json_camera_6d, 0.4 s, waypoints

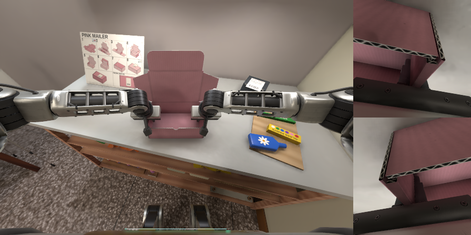R 114 9 566, 0 28 96, -100 0 0, 11. L -121 9 567, 0 28 96, -100 0 0, 9. Base. Head 0 49. Camera 457, 0 -66 -75
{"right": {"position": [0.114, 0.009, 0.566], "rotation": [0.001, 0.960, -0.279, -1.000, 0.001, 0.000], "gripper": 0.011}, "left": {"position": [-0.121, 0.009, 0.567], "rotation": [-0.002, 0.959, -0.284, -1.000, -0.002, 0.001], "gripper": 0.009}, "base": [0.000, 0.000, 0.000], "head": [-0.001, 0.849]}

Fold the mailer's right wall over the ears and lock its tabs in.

{"right": {"position": [0.114, 0.006, 0.563], "rotation": [-0.006, 0.960, -0.279, -1.000, -0.006, 0.001], "gripper": 0.024}, "left": {"position": [-0.121, 0.007, 0.564], "rotation": [-0.004, 0.959, -0.284, -1.000, -0.004, 0.004], "gripper": 0.024}, "base": [-0.001, 0.000, 0.000], "head": [0.003, 0.848]}
